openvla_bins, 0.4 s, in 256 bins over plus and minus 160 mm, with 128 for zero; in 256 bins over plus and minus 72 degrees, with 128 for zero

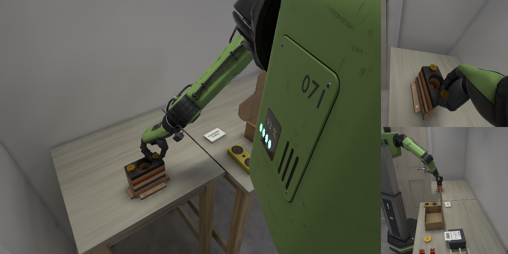R -117 98 786, 0 79 62, -98 -13 17, 16, tips 15 32 123, 23 63 124, 7 64 125, -10 41 58. Base. Camera 686, -2 -78 -62

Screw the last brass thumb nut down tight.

127 128 127 129 172 162 0 128 129 128 128 127 128 128 128 128 128 128 128 128 128 128
